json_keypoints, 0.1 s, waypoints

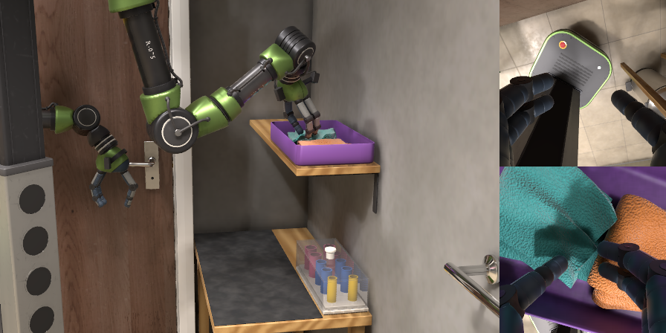R 499 -400 1173, 31 -18 -93, -35 -94 7, 28, tips 0 -23 145, 12 22 146, -12 22 147. L 258 60 955, 0 0 -100, 45 -89 0, 56, tips 0 37 145, 12 -36 147, -12 -36 146. Base. Camera -873 -1267 1480, 77 59 -24, 61 -80 0
{"right": {"points": [461.8, -378.8, 1284.7, 506.9, -377.8, 1171.0, 490.1, -423.1, 1174.2], "thumb": [0.0, -23.2, 145.2], "index": [11.5, 22.3, 146.5], "middle": [-11.5, 22.3, 146.6]}, "left": {"points": [258.0, 59.8, 1074.5, 275.3, 26.2, 954.5, 241.2, 93.7, 954.5], "thumb": [0.0, 36.8, 145.3], "index": [11.5, -35.9, 146.7], "middle": [-11.5, -35.9, 146.4]}, "base": [0.0, 0.0, 0.000]}

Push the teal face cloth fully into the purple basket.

{"right": {"points": [461.4, -379.7, 1288.0, 507.0, -377.6, 1174.1, 489.3, -425.2, 1177.5], "thumb": [0.0, -25.2, 145.2], "index": [11.5, 23.3, 146.5], "middle": [-11.5, 23.5, 146.6]}, "left": {"points": [258.5, 60.7, 1075.0, 276.0, 26.3, 955.3, 241.5, 93.6, 954.8], "index": [11.5, -36.4, 146.8], "middle": [-11.5, -36.2, 146.4]}, "base": [0.1, -0.1, 0.000]}
